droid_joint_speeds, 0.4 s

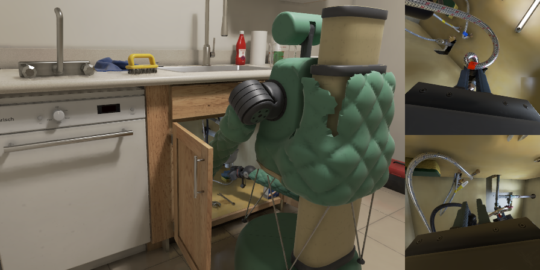R joints -6 9 -15 103 4 -23 -9, 723 -130 119, 92 24 -32, -32 93 -20, 20. L joints 37 -1 -7 65 31 -99 38, 914 69 188, -3 -46 -89, -44 81 -40, 15. Torso joints 283. Base. Camera -733 950 906, 82 -51 -28, -53 -85 1

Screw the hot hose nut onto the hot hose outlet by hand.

[0.00, 0.00, 0.00, 0.00, 0.00, 0.00, 0.00, 0.82, -0.07, 0.14, -0.05, 0.10, 0.36, 0.11, -1.01, 1.00, 0.000, 0.000, 0.000, 0.000]
